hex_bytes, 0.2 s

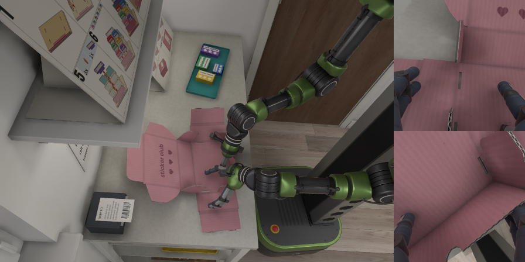R 191 988 551, 9 97 23, 41 -25 88, 126, tips 0 -75 145, 12 74 147, -12 74 146. L 117 990 407, -68 73 -10, -13 2 99, 114, tips 0 66 145, 12 -65 147, -12 -64 146. Base. Camera 1823, 6 83 55, 100 -7 0

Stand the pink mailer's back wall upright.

8008008008008008001158008008008008008008008008008DF7AF7287D97D7803185800800800800800800800800800800800800
